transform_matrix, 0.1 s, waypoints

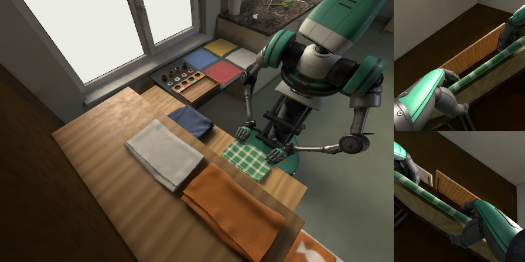R 452 -108 -24, 96 17 -24, 22 9 97, 54, tips 15 15 125, 21 84 125, 4 84 126, -12 82 122, -28 80 109. L 456 78 -25, 96 -17 -24, -22 10 -97, 55, tips 15 -15 124, 21 -85 125, 4 -84 126, -13 -82 121, -28 -82 109. Base. Camera 1036 133 949, -39 -43 -81, -68 73 -6
right matrix: -0.185 0.223 0.957 0.452 0.982 0.089 0.169 -0.108 -0.047 0.971 -0.236 -0.024; gripper: 0.054; thumb: 0.015 0.015 0.125; index: 0.021 0.084 0.125; middle: 0.004 0.084 0.126; ring: -0.012 0.082 0.122; little: -0.028 0.080 0.109
left matrix: -0.191 -0.222 0.956 0.456 -0.980 0.099 -0.173 0.078 -0.056 -0.970 -0.237 -0.025; gripper: 0.055; thumb: 0.015 -0.015 0.124; index: 0.021 -0.085 0.125; middle: 0.004 -0.084 0.126; ring: -0.013 -0.082 0.121; little: -0.028 -0.082 0.109
base: 0.000 0.000 0.000

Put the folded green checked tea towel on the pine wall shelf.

right matrix: -0.189 0.226 0.956 0.451 0.981 0.088 0.173 -0.108 -0.045 0.970 -0.239 -0.024; gripper: 0.051; thumb: 0.015 0.017 0.125; index: 0.021 0.082 0.125; middle: 0.004 0.082 0.125; ring: -0.012 0.078 0.122; little: -0.028 0.076 0.109
left matrix: -0.194 -0.222 0.956 0.455 -0.980 0.096 -0.176 0.078 -0.052 -0.970 -0.236 -0.025; gripper: 0.052; thumb: 0.015 -0.017 0.124; index: 0.022 -0.085 0.125; middle: 0.004 -0.082 0.125; ring: -0.013 -0.077 0.121; little: -0.028 -0.080 0.109
